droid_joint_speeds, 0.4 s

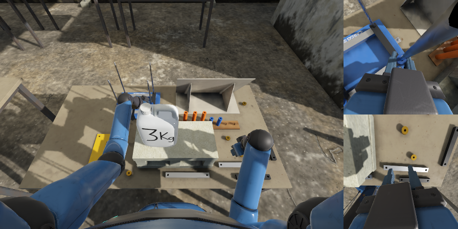R joints 17 -9 132 0 -109 -34, 389 -312 139, 23 -7 -97, 27 -95 14, 40. L joints 1 27 67 31 -66 -52, 701 122 88, 46 -47 -75, -71 -71 1, 25. Torso joints 634. Base. Head 0 54. Camera 103 0 830, 58 0 -81, 0 -100 0

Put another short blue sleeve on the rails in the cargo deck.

[0.00, 0.00, 0.00, 0.00, 0.00, 0.00, 0.57, 0.00, 0.00, 0.00, 0.00, 0.01, 0.00, 0.60, 0.000, 0.000, 0.000, 0.000, 0.00, 0.00]
